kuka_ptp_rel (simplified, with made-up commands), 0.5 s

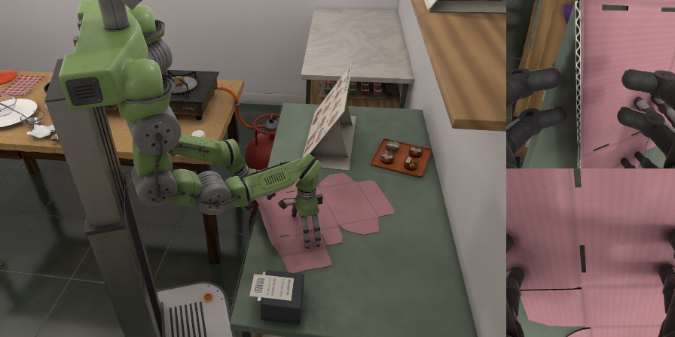R joints -11 -9 54 48 37 -114 -42, 500 -119 14, 1 0 -100, 1 100 0, 126, tips 18 -75 146, 18 75 146, -18 75 146, -18 -75 146. L joints -42 -45 58 84 12 -95 -108, 380 21 44, 42 0 -91, 91 0 42, 46, tips 18 32 131, 18 -30 130, -18 -28 130, -18 32 130. Torso joints 775. Base. Camera 138 -1150 1098, 15 78 -61, 98 -21 -4

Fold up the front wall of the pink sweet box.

R: GRIP(118.4)
R: SET_thumb({thumb_x 0.4, thumb_y 0.6, thumb_z 1.5})
L: PTP_REL {A1 -1.13, A2 -1.10, A3 -0.25, A4 0.56, A5 -0.25, A6 0.29, A7 1.18}
L: GRIP(46.9)
L: SET_index({index_x 0.0, index_y -1.0, index_z 0.6})
L: SET_middle({middle_x 0.0, middle_y -2.1, middle_z 0.1})
